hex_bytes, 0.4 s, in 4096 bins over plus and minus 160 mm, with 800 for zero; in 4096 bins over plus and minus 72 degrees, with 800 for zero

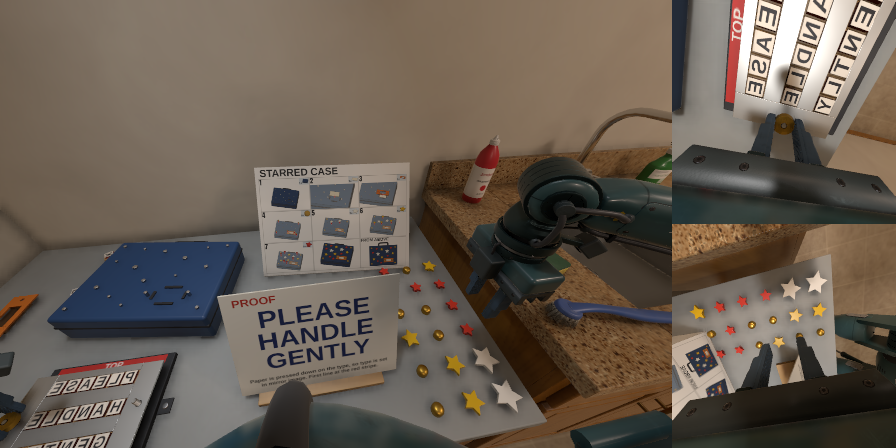R 244 345 230, 0 100 0, 15 0 -99, 35. L -535 485 98, 1 100 0, 19 0 -98, 25. Base. Camera 539, 0 62 78, 100 0 0

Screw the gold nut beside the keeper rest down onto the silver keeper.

800800800800800800AF47FF800800802808D44DE8800800800
